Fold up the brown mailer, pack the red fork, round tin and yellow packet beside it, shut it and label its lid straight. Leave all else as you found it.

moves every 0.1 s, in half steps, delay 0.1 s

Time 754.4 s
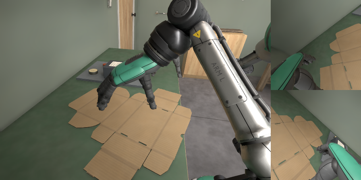C531 R536571410501600501401501514096t515488623i521606624m504606625r487607622l472604602e624573431 L497553331500600500599500486096t515512623i521394624m504394625r487393622l472396602e553551262

hold
B499497499
B497490497
B495479494
B492469491
B490461488
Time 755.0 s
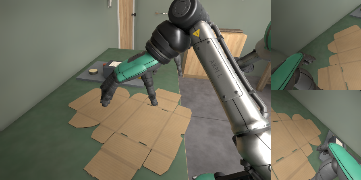C531 R539571416501600501401501515096t515488623i521606624m504606625r487607622l472604602e626573435 L499553337500600501599500485096t515512623i521394624m504394625r487393622l472396602e555551267

L504498507 B488456486
B487453485
B487452485
R502498499 B488453486
B489456487
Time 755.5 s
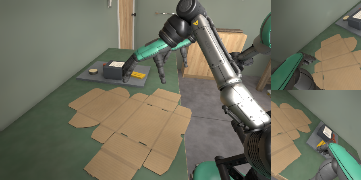C531 R554571445501600501402501520096t515488623i521606624m504606625r487607622l472604602e641573458 L511553368500600500598500480096t515512623i521394624m504394625r487393622l472396602e561551293

B490463488
B492471490
B495481494
B498491497
hold
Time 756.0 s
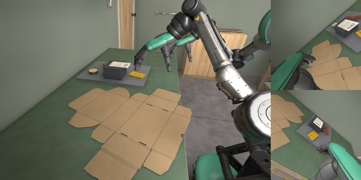C531 R565571464501600500403501524096t515488623i521606624m504606625r487607622l472604602e653573475 L519553388500600500597500477096t515512623i521394624m504394625r487393622l472396602e567551313

hold
hold
hold
hold
hold
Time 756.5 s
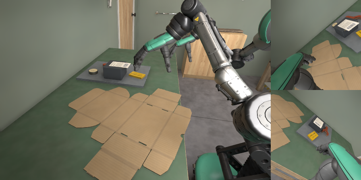C531 R565571463501600501403501524096t515488623i521606624m504606625r487607622l472604602e654573475 L518553388500600500597500477096t515512623i521394624m504394625r487393622l472396602e567551313

hold
hold
R500496500 L500494500
R502482499e504480503 L503480501e509496513
R502462499e507458505 L502462499501500502500e521488523
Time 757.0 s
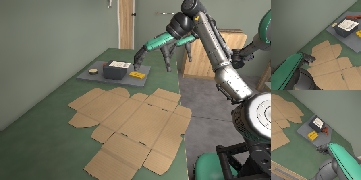C531 R565571463501600501403501524096t515488623i521606624m504606625r487607622l472604602e654573475 L518552388500600500597500477096t515512623i521394624m504394625r487393622l472396602e567550314

R502448499501500502500e510442506 L502450499e525474525
R502452499e509444504 L504454498e524470524
R500462500e510448502 L502462499e524472524
R498476501e510458502 L498476501499500498500e523482522
R498492501499500498500e508478503 L496494502e516498521
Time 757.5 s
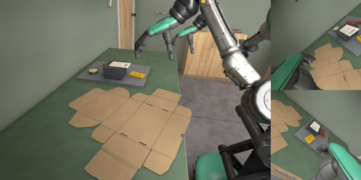C531 R565559463500600501403500524096t515488623i521606624m504606625r487607622l472604602e655560476 L519540388499600501597501477096t515512623i521394624m504394625r487393622l472396602e573545320

Re502496504 Le506508512
hold
hold
hold
R502498499 Lt501500500i500499500
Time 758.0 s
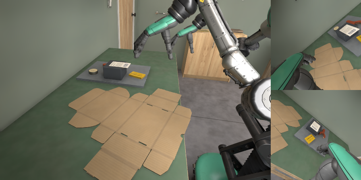C531 R565559463501600500403501524096t515488623i521606624m504606625r487607622l472604602e656557477 L518541388500600501597500477096t515512623i521394624m504394625r487393622l472396602e575545322

Lt520488503i501493497m500496500r500499500
Lt550458495i502483492m500486497r499491497l499498499
Lt557429477i504469479m500466488r498484494l495492495
Lt532413458i505471478m500467485r496471483l491486489
Lt492424457m500473483l491486487
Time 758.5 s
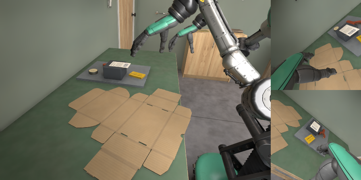C531 R565559463501600501403501524096t515488623i521606624m504606625r487607622l472604602e656557477 L518541388500600501597500477074t575458611i524372612m504367618r486380617l469391599e575545322

Li502491491r498486489l494491491
Lt483483491i500496496m501492492r499495495l497496495
Lt494500502i496510508m500507505r499500500
Lt496515510i491540524m499545521r500523514l500509507
Lt488529513i491571524m500591505r504574512l506545515
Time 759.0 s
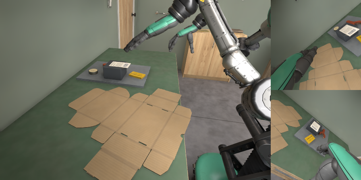C531 R565559463501600501403501524096t515488623i521606624m504606625r487607622l472604602e656557477 L518540388500600501597500477024t558400578i524368609m504355609r483362604l461381590e575545322

Lt477540506i496571512m502591466r507593475l514574492
Lt469541494i500550499m503555450r506566449l514565463
Lr503523454l517528459
Lt487515495l506504478
Lt495502499i500503499m500501497l501500492
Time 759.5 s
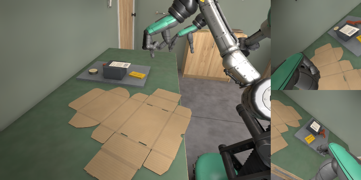C531 R565559463501600501403501524096t515488623i521606624m504606625r487607622l472604602e656557477 L518540388500600501597500477000t525453582i517448626m506456576r490459569l478462566e575545322

L500500500t498502499i500503499l500500496
L496506500498504501500l500500497
L487518498497510499500e499498485
L475534495497520499500l500500499e496494471
L461550491496528500500e495492455
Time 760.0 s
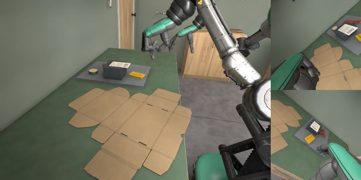C531 R565559463501600501403501524096t515488623i521606624m504606625r487607622l472604602e656557477 L517542388500600499596500473000t522456580i517453624m506457575r490460566l478461560e575544321

L452566482497534499500e495490444
L445578468502536499500e498488431
L436584452507536501500e502484422
L430584431511530503500e507480418
L424574407515520508500e512476415
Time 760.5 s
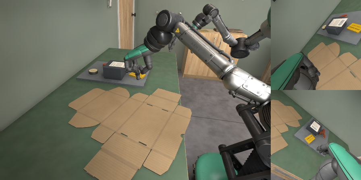C531 R565559463501600500403501524096t515488623i521606624m504606625r487607622l472604602e656557477 L502562380500600499583500444000t521456580i517453624m506457575r490460566l478461560e574541306

L420564386520510512500e516474415
L418548369520500517500e521474419
L420534357517492520500e523474427
L428520355512486523500e523474436
L441508366509484522500e521478449
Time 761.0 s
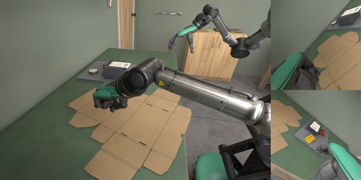C531 R565559463501600501403501524096t515488623i521606624m504606625r487607622l472604602e656557477 L480576349487598514580519443000t521456580i517453624m506457575r490460566l478461560e578534286

L457502392506486520500e518484461
L472498424503488514500e512488476
L487498462
hold
hold
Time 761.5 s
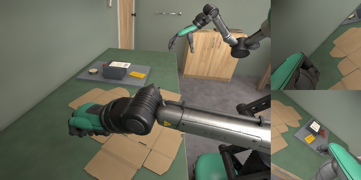C531 R565559463501600501403501524096t515488623i521606624m504606625r487607622l472604602e656557477 L471576328474595516582531452000t521456580i517453624m506457574r490460566l478461560e581530277

hold
hold
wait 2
L501498502
hold
hold
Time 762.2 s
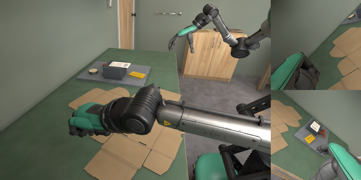C531 R565559463501600501403501524096t515488623i521606624m504606625r487607622l472604602e656557477 L471576328474595516582531452000t521456580i517453624m506457575r490460566l478461560e581530277

hold
R490508485500504500500 L491516505
R476520467499506498500 L482536509
R462532450499510498500 L479556511
R454540438499514498500 L478566509
R449544428497516499500 L486568507
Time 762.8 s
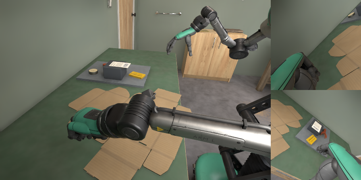C531 R562562459502600500404502527096t515488623i521606624m504606625r487607622l472604602e651559474 L469581330474595516582531451000t521456580i517453624m506457574r490460566l478461560e579533282

R447546424496516497500 L495564503
R448546423498516496500 L500550500
R448546423499516498500 L500538500
R448548426499516498500 L499518498
R449548429497516499500 L500506500
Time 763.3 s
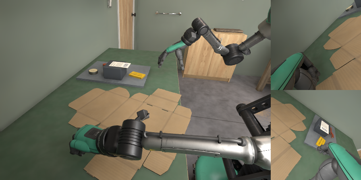C531 R548574439505600498409505540096t515488623i521606624m504606625r487607622l472604602e636564461 L467597331474595516582531451000t521456580i517453624m506457574r490460566l478461560e578539292

R458552441497512499500
R470556455499510498500
R483558475
R493558490498502501500
R499550498
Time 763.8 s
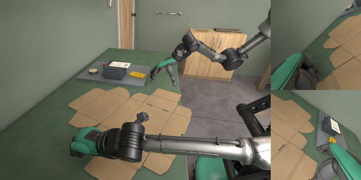C531 R537590424507600497414507551096t515488623i521606624m504606625r487607622l472604602e628566449 L466598331474595516582531452000t521456580i517453624m506457574r490460566l478461560e578540292

R502538499
R500520500
hold
hold
hold
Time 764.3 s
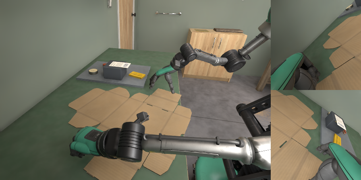C531 R537598423506600496414507551096t515488623i521606624m504606625r487607622l472604602e631567448 L466598331474595516582531452000t521456580i517453624m506457574r490460566l478461560e578540292

hold
hold
R503498501
hold
R500498500
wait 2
R500502500 L500500500
R503510501 L500508500
R504518500 L500518500
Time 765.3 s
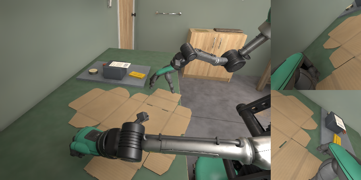C531 R537598423506600496414507551096t515488623i521606624m504606625r487607622l472604602e631567448 L466598331474595516582531452000t521456580i517453624m506457574r490460566l478461560e578540292

R502520499 L500522500
R500518500 L500518500
R500512500 L500512500
R502506499 L502510499
Li500498501
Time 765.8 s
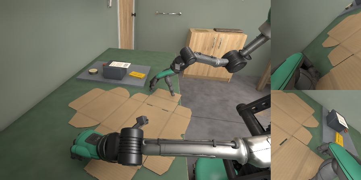C531 R537602423506600496414507551096t515488623i521606624m504606625r487607622l472604602e632568448 L466601331473595516582531452000t521456580i517454624m506457575r490460566l478461560e577541295

hold
R498504501
hold
Rm500499501 L502510499i499498501
R501504497 L506508499
R504504495501500497500m500499501 L513508495497498499500
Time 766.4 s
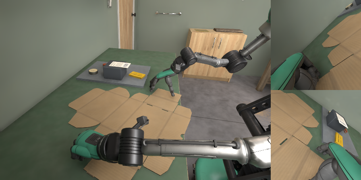C531 R537602423505600496414506551096t515488623i521606624m504607625r487607622l472604602e632568448 L466601331473595516582532452000t521456580i517453624m506457574r490460566l478461560e577541295

R512504496501498497500 L521506493
R515502499499496498500m500497500 L531504490499496498500
R519502506499492498500 L548504488499492498500
R521502514499488498500m500495501 L562504488499488498500
R522502520499486498500 L574504491501488497500i500502499
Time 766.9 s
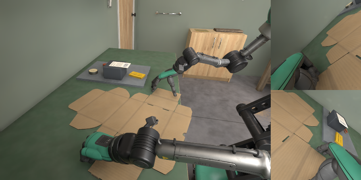C531 R540602424506600497412506547096t515488623i521606624m504607625r487607622l472604602e635569449 L474602328472595514584531456000t521456580i517450625m506457575r490460566l478461560e582541284

R520502526499484498500 L579504492501486497500
R520502526499482498500 L582504493500484500500
R519502524499482498500 L582502493500484500500i500499500
R518502522499484498500m499498500 L582502493499484498500
R518502522499484498500 L580502494499482498500
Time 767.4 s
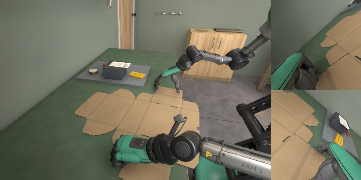C531 R545602430506600498406506533096t515488623i521606624m505606625r487607622l472604602e642568457 L494602326471595510589531468000t521456580i517453624m506457574r490460566l478461560e598543269

R517502520501484497500m498498500 L579502495500484500500
R516502518501486497500m499499501 L574502495500486500500
R514502513499488498500m499499501 L562502497499488498500
R510500511499492498500 L545500499499490498500i499498501
R504492507500496500500 L522492502
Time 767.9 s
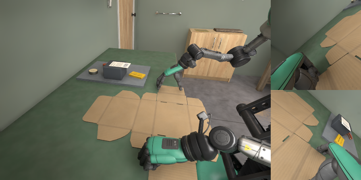C531 R549602434507600499402507521096t515488623i521606624m504607625r487607622l472604602e647566463 L512602324470595506593531480000t521456580i517453624m506457574r490460566l478461560e612544261

R497482506 L505482504i499497501
R495470503m500501500 L495468503i500499500
R496460502 L496462500
R498470501 L498472501i500501500
Rm501501499 Li500501500
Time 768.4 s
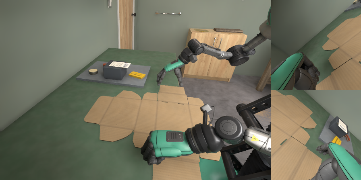C531 R549595435506600499402506520096t515488623i521606624m503606626r487607622l472604602e646565465 L513596324470595505593531481000t521456580i517452624m506457575r490460566l478461560e612542260

hold
hold
B497500505
B488499519
B477498535
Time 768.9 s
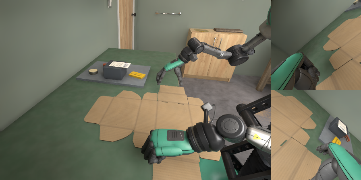C531 R549595434507600499402507519096t515488623i521606624m504607625r487607622l472604602e645565464 L514595323470595505594530482000t521456580i517453624m506457575r490460566l478461560e613541259

B472498543
B475499537
B486499520
Li500499500
hold
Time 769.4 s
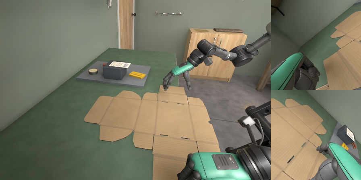C531 R555594419506600500400506508096t515488623i521606624m504607625r487607622l472604602e646565461 L533594305469595502595531492000t521456580i517453624m506457574r490460566l478461560e638541253

Li500499500
hold
hold
Li500498501
hold
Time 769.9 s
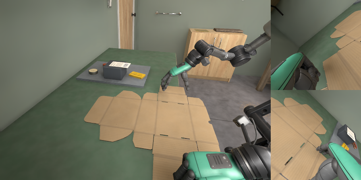C531 R553595420506600500401506508096t515488623i521606624m504607625r487607622l472604602e645565461 L531595306469595502595531492000t521456580i518454624m506457574r490460566l478461560e637541253

hold
hold
hold
R491488514493502504500t500504501i500496501m500495500r500496500l500497502 L505494513499506498500
R478480532483502507500t500509501i500490501m500489500r500490500l500493504 L506490533498516496500
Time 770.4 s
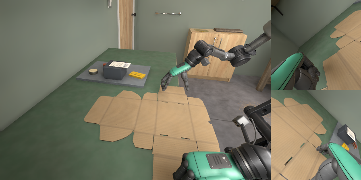C531 R553595420506600499401506508096t515488623i521606624m504606625r487607622l472604602e645565461 L531595306470595502595530492000t521456580i518452625m506457574r490460566l478461560e637541253

R463474555470504511500t500512501i500488501m500487500r500488500l500491504 L513488559498528492500
R452468572458506515500t500513500i500488500m500487500r500488500l501491504 L521488579497536490500
R445462585453508518500t500512500i500489500m500488500r500488500l501492503 L528486592497542490500
R444460588448510518500t500512500i500489500m500488500r500488500l500491502 L530488597496546488500
R446466578449512515500t500513500i500489500m500488500r500488500l500488501 L533488598496546488500
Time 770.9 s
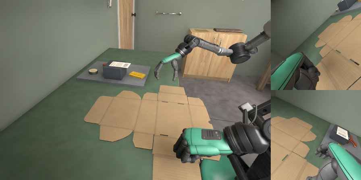C531 R541587436493594467401497512065t515507624i521586626m504586625r488587622l473591608e649562466 L536592325478597507590523463000t521456580i518452625m506457574r490460566l478461560e632540254

R448474565453516509500t500501500i500497500m500497500r500494500l500493500 L535490597500542491500
R454488538456522498500t500510499i500496500m500498500r500495500l500494500 L542496593504532498500
R460498514457526486500t499500500m500498500r500498500l500498500 L549502589508522507500
R465506498459528478500t500504500i500495500m500495500r500496500l500496500 L562508585515512515500
R469508492461530473500i500498500m499500500 L567512580520504521500
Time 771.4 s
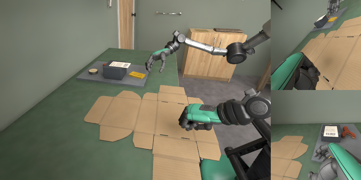C531 R528582446484573433405507531046t515517624i521578626m504578625r488577622l473579609e643562465 L547591350482597514575523438000t521456580i518452625m506457574r490460566l478461560e625544260

R468510487462530470500t501518497i500491498m500497499 L569514577522500525500
R468510487461530473500t500501500i500498500m500498500 L568516573520498526500
R468512487461530473500t500506499i500495500m500497500 L554522560517496520500
R469512489463530472500t500493501i500503501m500499501 L538530543512498514500
R469510489463530472500 L521534523506500508500
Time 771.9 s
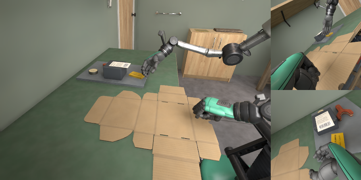C531 R520584442479549416423544545033t515524624i521571625m504574625r488575622l473577609e634561458 L563596369463588530569547445000t521456580i518452625m506457574r490460566l478461560e642560268

R468510487461530473500t500495501 L509534509503500505500
R468510487460530471500 L503528501
R470510486460530471500 L502522499
R470510486461530473500 L500518500
R470512486463530472500 L500518500i499500500
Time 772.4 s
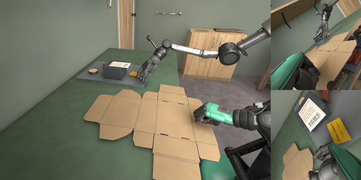C531 R511586439464524410451577541040t515519625i521574626m504574626r488575622l473577609e625559451 L565603371460586531567550446000t521456580i518452625m506457574r490460566l478461560e650565273

R470510486463530472500 L500514500
R472510485464528474500 L499512498
R477508487471522479500
R485504492478516484500 Li500501500
R491502496489510492500
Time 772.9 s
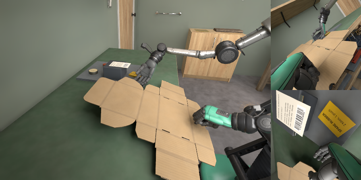C531 R503588435446507416478595522040t515519625i521574626m504574626r488575622l473577609e618555446 L565606371460586531567550446000t521456580i517451625m506457574r490460566l478461560e650566274

hold
Li500502499
hold
R499500498t500504500i500496500m500497500r500497500l500497500 Li500503499
R494500489499500498500t500506500i500494500m500495500r500495500l500495500
R489500479i500494500m500495500r500495500l500495500
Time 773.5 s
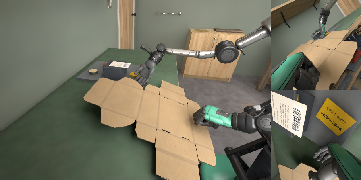C531 R502588435444506418481596520036t515521625i521572626m504572626r488573622l472575609e617554445 L565606371460586531567550446000t521456580i517452624m506457574r490460566l478461560e650566274

R481500467501500497500t500505500i500494500m500495500r500495500l500495500 Li500501500
R476500458501500497500t500504500i500494500m500495500r500495500l500495500
R472496456499500498500t500504500i500494500m500494500r500495500l500495500
R476496458t500505500i500494500m500494500r500495500l500495500
R481496467t500505500i500494500m500494500r500495500l500495500
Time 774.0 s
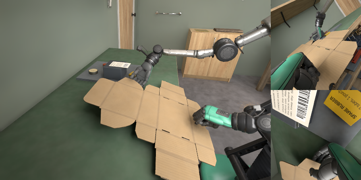C531 R497588425444506417482597519019t515528625i521562626m504564626r488565622l472567609e612550441 L565606371460586531567550446000t521456580i517453624m506457574r490460566l478461560e650566274

R485496476t500505500i500494500m500494500r500495500l500495500 Li500499500
R492496489t500505500i500493500m500494500r500495500l500495500
Rt500505500i500493500m500494500r500494500l500495500
Rt500505499m500494499r500494500l500495500 Li499498501
Rt500505500r500494500l500495500
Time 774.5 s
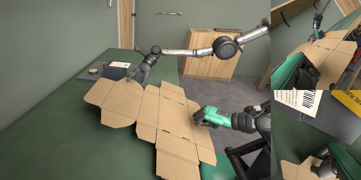C531 R494588421444506418483597519002t515536625i521553626m504554626r488556622l472559609e609547438 L565606371461586531567550446000t521456580i518454624m506457574r490460566l478461560e650566274

Rt500501500i500496499m500499500r500494500l500494500
R500500500t500506498i500494498m500499499r500493500l501492500 Li499497501
Rt501511496i499492497m500498499r500498499
Rt501515494i499492497m500497498r500497499l501499500
Rl501499499
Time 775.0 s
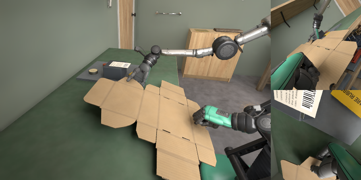C531 R494588421444507417482596520000t515537625i521550626m504551625r487550622l472551610e609547438 L565606371461586531567550446000t521456580i517451625m506457574r490460566l478461560e650566274

Ri499492497
Rt501513496r501497499 L498498501i500501500
Rt501512496 L490488503501498502500
Ri500493497l501500500 L479478504502496504500
Rm500499500 L458468506506488508500e491514523
L439466509509482513500e499526546
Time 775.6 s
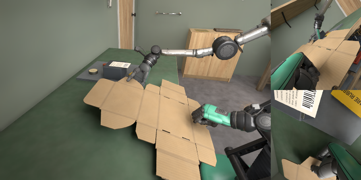C531 R494588421444506418482596520000t515537624i521550626m504551624r487550622l472551609e609547438 L563604371459586531568551447000t521456580i517452625m506457574r490460566l478461560e650567275

Rt501511497i499493498 L429472510510480515500
L429482510509484513500
L441490508506490511500
L456496507503494505500
R500498500t500511496 L475506504
